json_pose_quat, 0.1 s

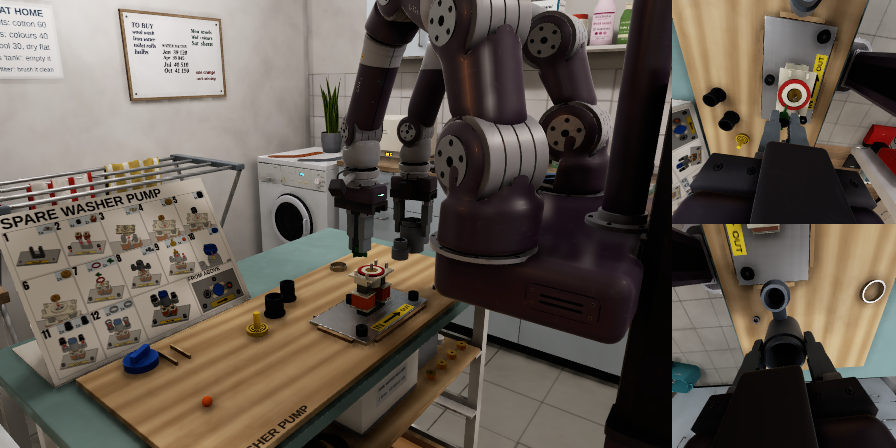R 379 -190 147, 0 0 -100, 99 11 0, 55. L 377 16 166, 1 1 -100, -100 5 -1, 15. Base. Camera -159 744 482, 61 -74 -29, -77 -63 -1
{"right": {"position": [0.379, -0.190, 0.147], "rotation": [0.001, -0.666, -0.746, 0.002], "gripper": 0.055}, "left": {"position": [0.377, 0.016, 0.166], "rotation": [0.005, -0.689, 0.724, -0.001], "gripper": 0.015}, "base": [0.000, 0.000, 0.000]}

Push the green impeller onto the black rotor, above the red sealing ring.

{"right": {"position": [0.380, -0.190, 0.147], "gripper": 0.040}, "left": {"position": [0.364, -0.006, 0.158], "rotation": [0.001, -0.708, 0.706, -0.002], "gripper": 0.000}}
